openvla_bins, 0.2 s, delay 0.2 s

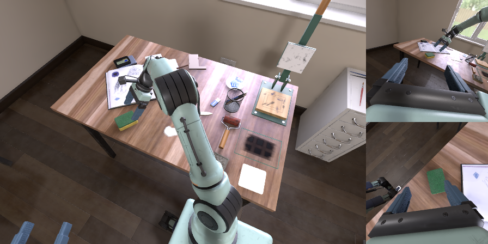R -224 -54 804, -52 67 53, -47 -74 48, 85. L -350 272 476, 3 -75 66, 100 -2 -6, 94. Camera 1525, 0 -53 -85

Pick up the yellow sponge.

125 128 131 128 126 126 231 128 128 128 128 128 128 255
